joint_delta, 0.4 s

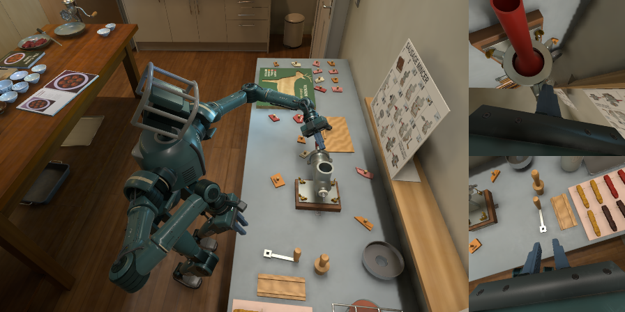R joints 119 63 -89 130 -88 87 60, 407 -214 227, 49 7 -87, 14 -99 0, 23. L joints 81 65 -74 84 -44 48 80, 594 273 203, 52 -76 -38, 74 19 65, 0. Torso joints 307. Base. Camera 597 -687 1118, -27 63 -73, 94 35 -5

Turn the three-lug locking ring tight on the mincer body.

L435592493656509409489501 B500500500
